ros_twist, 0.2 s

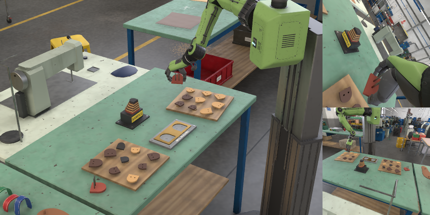R 293 -521 169, -13 -31 -94, 88 -47 4, 55, tips 12 5 124, 24 75 125, 6 76 125, -10 42 56. Base. Camera 1026 1616 1283, -25 -83 -49, -96 30 -1

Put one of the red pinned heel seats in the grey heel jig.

twist: {linear: {x: 0.000, y: 0.000, z: 0.000}, angular: {x: 0.00, y: 0.00, z: 0.00}}
gripper: {position: 0.040}
thumb: {thumb_x: 0.000, thumb_y: 0.000, thumb_z: 0.000}
index: {index_x: 0.000, index_y: 0.000, index_z: 0.000}
middle: {middle_x: 0.000, middle_y: 0.000, middle_z: 0.000}
ring: {ring_x: 0.000, ring_y: 0.000, ring_z: 0.000}
cmd_vel: {linear: {x: -0.058, y: -0.003}, angular: {z: 0.61}}
